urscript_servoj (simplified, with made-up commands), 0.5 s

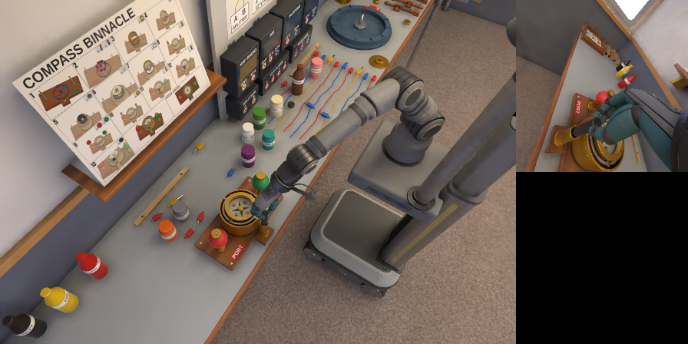R joints -55 33 12 80 -15 31 12, 314 521 172, 1 1 -100, 49 87 1, 12, tips 13 25 104, 20 49 105, 6 50 105. Torso joints 526. Base. Camera 104 894 1069, 29 -45 -85, -83 -55 1
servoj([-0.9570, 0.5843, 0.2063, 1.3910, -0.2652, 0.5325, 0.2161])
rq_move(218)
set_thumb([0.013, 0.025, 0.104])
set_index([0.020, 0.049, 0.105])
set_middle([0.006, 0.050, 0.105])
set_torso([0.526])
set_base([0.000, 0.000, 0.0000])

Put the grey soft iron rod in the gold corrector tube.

servoj([-0.9579, 0.5849, 0.2001, 1.4191, -0.2705, 0.4914, 0.2241])
rq_move(255)
set_thumb([0.015, 0.043, 0.098])
set_index([0.019, 0.041, 0.102])
set_middle([0.005, 0.040, 0.101])
